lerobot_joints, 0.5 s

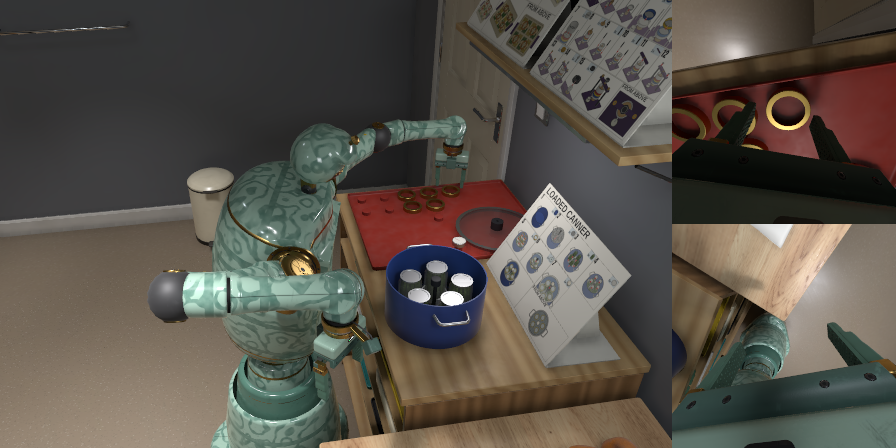R joints 66 136 -38 141 -87 101 -168, 229 -419 195, 0 0 -100, -48 -88 0, 110. L joints 106 66 -100 44 129 -103 93, 509 647 44, 0 -1 -100, 99 -13 0, 73. Torso joints 231. Base. Camera 319 -1267 1100, -9 83 -54, 99 10 -1
{"right_j1.pos": 65.6, "right_j2.pos": 136.1, "right_j3.pos": -37.6, "right_j4.pos": 140.8, "right_j5.pos": -86.8, "right_j6.pos": 101.3, "right_j7.pos": -167.5, "right_grip.pos": 100, "left_j1.pos": 105.7, "left_j2.pos": 65.9, "left_j3.pos": -100.4, "left_j4.pos": 44.4, "left_j5.pos": 129.1, "left_j6.pos": -103.4, "left_j7.pos": 93.2, "left_grip.pos": 66, "t1.pos": 231.5, "forward.pos": 0.0, "left.pos": 0.0, "turn_left.pos": 0.0}

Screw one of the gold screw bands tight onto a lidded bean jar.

{"right_j1.pos": 65.6, "right_j2.pos": 136.1, "right_j3.pos": -37.6, "right_j4.pos": 140.8, "right_j5.pos": -86.8, "right_j6.pos": 101.3, "right_j7.pos": -167.5, "right_grip.pos": 100, "left_j1.pos": 105.2, "left_j2.pos": 64.2, "left_j3.pos": -100.1, "left_j4.pos": 42.1, "left_j5.pos": 129.3, "left_j6.pos": -103.4, "left_j7.pos": 92.6, "left_grip.pos": 66, "t1.pos": 231.5, "forward.pos": 0.1, "left.pos": -0.1, "turn_left.pos": 0.0}
